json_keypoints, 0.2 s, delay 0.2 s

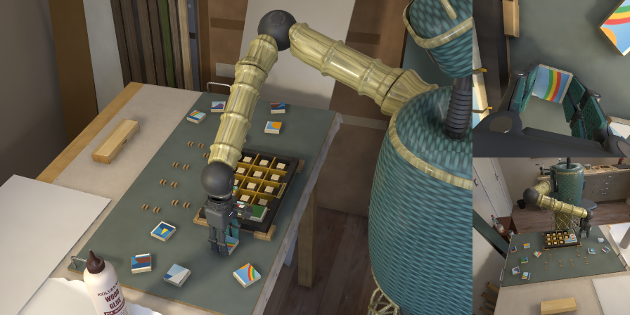R 572 71 956, 0 0 -100, 15 99 0, 51. Base. Camera 86 961 2073, 34 -70 -63, -92 -38 -8
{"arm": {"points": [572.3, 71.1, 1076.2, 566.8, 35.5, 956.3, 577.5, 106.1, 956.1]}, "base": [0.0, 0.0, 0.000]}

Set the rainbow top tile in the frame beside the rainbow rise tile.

{"arm": {"points": [574.7, 64.5, 1104.4, 568.5, 32.1, 984.5, 580.6, 96.6, 984.4]}, "base": [0.1, 0.0, 0.000]}
